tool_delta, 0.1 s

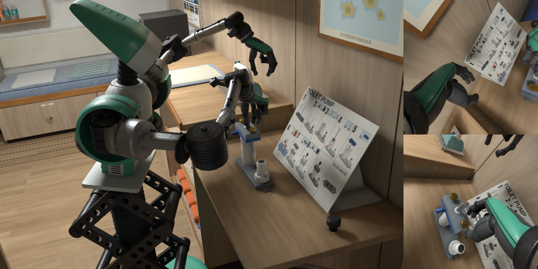R 123 544 1220, 0 100 0, 58 0 81, 37, tips 15 21 125, 24 73 125, 6 73 125, -10 40 66, -21 39 60. L 192 425 1425, 0 100 -1, -93 0 36, 34, tips 15 -22 124, 24 -72 126, 6 -72 126, -10 -40 66, -21 -39 59. Base. Camera 1550, -4 42 91, 100 10 0

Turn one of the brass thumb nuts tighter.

R501500512500500499493t500503500i500499500m500499500r500500499l500500499 L500500500500500500501t500500500i500500500m500500500r500500499l499500500 B500500500
